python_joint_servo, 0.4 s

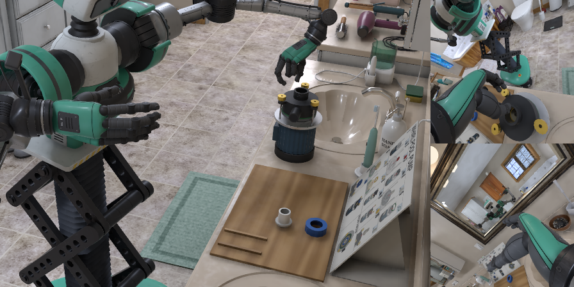R joints 20 51 40 117 -80 67 -112, 426 -334 585, 31 95 -4, 95 -31 6, 96, tips 15 -12 123, 21 106 124, 4 106 125, -13 107 122, -28 104 102. L joints 124 72 -130 57 125 -115 -143, 368 553 268, 1 0 -100, 62 79 1, 35, tips 15 -22 124, 23 -72 125, 6 -72 125, -10 -41 66, -21 -39 60. Torso joints 286. Base. Camera 1016 -1106 1077, -41 75 -51, 87 50 4
right.servo_j([0.350, 0.888, 0.692, 2.042, -1.403, 1.177, -1.949])
right.gripper.move(0.096)
right.move_thumb(0.015, -0.012, 0.123)
right.move_index(0.021, 0.106, 0.124)
right.move_middle(0.004, 0.106, 0.125)
right.move_ring(-0.013, 0.107, 0.122)
right.move_little(-0.028, 0.104, 0.102)
left.servo_j([2.169, 1.253, -2.273, 0.989, 2.183, -2.010, -2.503])
left.gripper.move(0.035)
left.move_thumb(0.015, -0.022, 0.124)
left.move_index(0.023, -0.072, 0.125)
left.move_middle(0.006, -0.072, 0.125)
left.move_ring(-0.010, -0.041, 0.066)
left.move_little(-0.021, -0.039, 0.060)
torso.move(0.286)
base.move(0.000, 0.000, 0.000)

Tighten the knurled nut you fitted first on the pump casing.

right.servo_j([0.349, 0.886, 0.692, 2.042, -1.404, 1.177, -1.951])
left.servo_j([2.252, 1.119, -2.531, 0.945, 2.177, -2.019, -2.863])
left.move_thumb(0.015, -0.021, 0.124)
left.move_little(-0.021, -0.040, 0.059)
torso.move(0.287)
